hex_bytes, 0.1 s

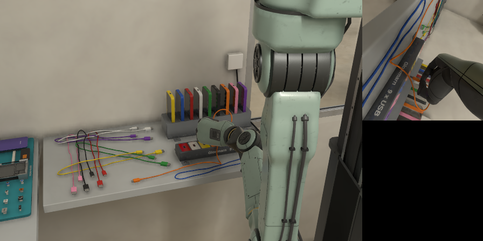R 102 677 1211, 15 27 95, -99 -2 16, 0, tips 23 48 130, 25 63 131, 8 54 75, -14 52 67. Camera 1612, 0 47 88, 100 1 0

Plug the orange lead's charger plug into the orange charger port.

8127EE81E89987382CFFF80D8337DA80D7DA7DA800800800800800800
